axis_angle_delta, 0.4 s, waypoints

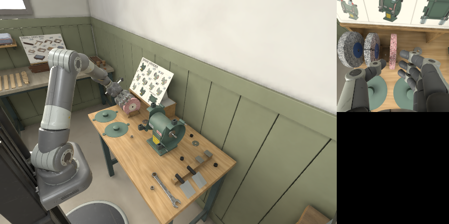R 576 433 174, 55 1 -84, 2 -100 0, 33, tips 0 -30 175, 30 26 178, 0 26 177, -30 26 177. Base. Camera 125 -645 882, 52 62 -58, 79 -61 5

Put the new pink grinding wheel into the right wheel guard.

position: 0.9 -0.1 -1.3; gripper: 2.5; thumb: 0.0 1.0 -0.2; index: 0.0 -0.6 -0.1; middle: 0.0 -0.5 -0.1; ring: 0.0 -0.5 -0.1
base: 0.0 0.0 -0.1
